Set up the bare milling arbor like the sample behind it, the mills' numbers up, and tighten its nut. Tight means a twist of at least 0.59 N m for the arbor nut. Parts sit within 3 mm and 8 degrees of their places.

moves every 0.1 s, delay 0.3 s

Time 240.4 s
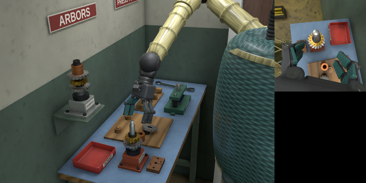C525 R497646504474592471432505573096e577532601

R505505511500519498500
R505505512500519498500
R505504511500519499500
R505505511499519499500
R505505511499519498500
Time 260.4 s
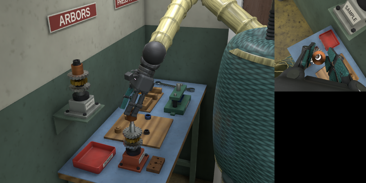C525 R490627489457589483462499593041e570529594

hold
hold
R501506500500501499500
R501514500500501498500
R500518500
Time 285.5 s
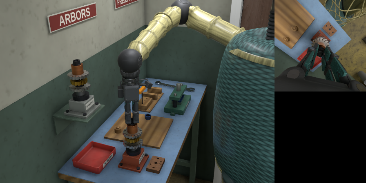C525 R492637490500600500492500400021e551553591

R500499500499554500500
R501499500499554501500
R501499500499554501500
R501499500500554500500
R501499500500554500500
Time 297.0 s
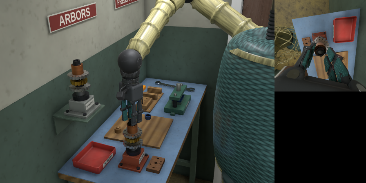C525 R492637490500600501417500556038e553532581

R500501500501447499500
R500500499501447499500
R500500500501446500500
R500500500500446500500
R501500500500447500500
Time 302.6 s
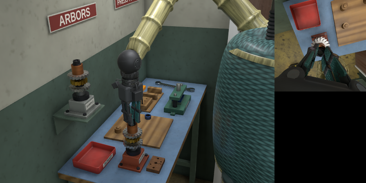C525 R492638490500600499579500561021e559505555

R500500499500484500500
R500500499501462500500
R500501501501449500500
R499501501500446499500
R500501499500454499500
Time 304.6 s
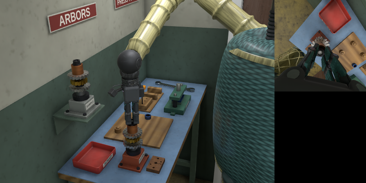C525 R492638490501600500486500599020e555522573

R501500501500544501500e507474472
R501500501500541501500
R501499501500535501500
R501499501500529500500
R501499500500523500500
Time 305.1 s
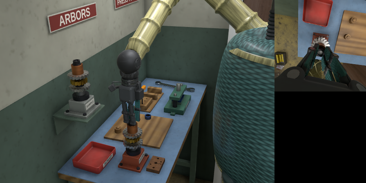C525 R492638490501600500554500584020e557510562

R501499500500519500500
R501499500500513500500
R501499500500508500500
hold
hold
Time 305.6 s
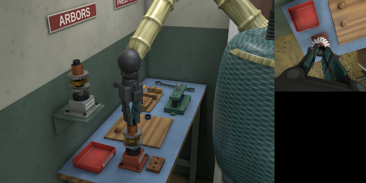C525 R492638490500600500586500552021e559503553

R501499501500505500524
hold
hold
hold
R500497499
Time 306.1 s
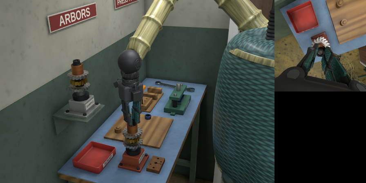C525 R492638490500600500587500549037e560503553

R500488499
R502477500500500500540
R508469501500497500540e520487508
R517467502500492499540e525487512
R528474502500488499529e527489518
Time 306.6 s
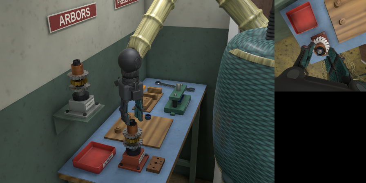C525 R492634490500600500588500547045e563501553

R535483503500485500500
R536488504500484500500
R532489503500485499500
R524492502500489499500
R516495501500493499500
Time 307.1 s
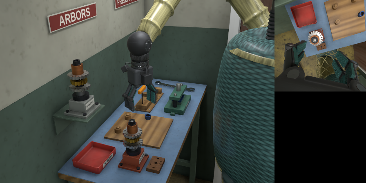C525 R505621491500600500577500563090e577495562

R508498500500496499500
hold
hold
R499500500
hold
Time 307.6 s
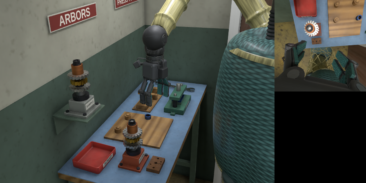C525 R515618492500600500567500575090e582495567

hold
hold
hold
hold
hold
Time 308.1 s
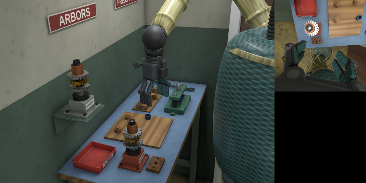C525 R514618492501600500567500574090e582495567

hold
hold
hold
hold
hold
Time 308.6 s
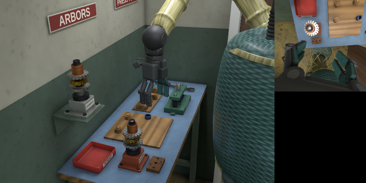C525 R514618492501600500567500574090e582495567

done
